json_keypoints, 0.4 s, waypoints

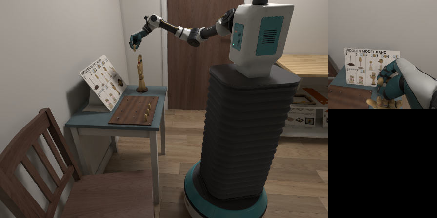R 548 -543 1060, 24 55 -80, 92 -40 0, 9, tips 15 32 124, 24 56 125, 6 57 125, -10 43 56, -22 42 51. Base. Camera 537 874 1366, -11 -86 -50, -99 14 -2
{"arm": {"points": [518.6, -609.8, 1155.8, 534.1, -537.6, 1060.1, 561.0, -549.3, 1060.1], "thumb": [15.5, 31.9, 123.7], "index": [23.6, 55.7, 125.5], "middle": [5.9, 56.8, 124.6], "ring": [-10.0, 42.8, 56.0], "little": [-22.0, 42.0, 50.8]}, "base": [0.0, 0.0, 0.000]}

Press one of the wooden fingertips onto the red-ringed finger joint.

{"arm": {"points": [497.3, -586.5, 1145.2, 515.4, -528.4, 1041.3, 533.7, -536.3, 1042.0], "thumb": [15.9, 40.7, 121.1], "index": [22.5, 50.7, 123.7], "middle": [5.8, 52.9, 122.8], "ring": [-10.1, 42.4, 56.0], "little": [-21.3, 41.2, 50.6]}}
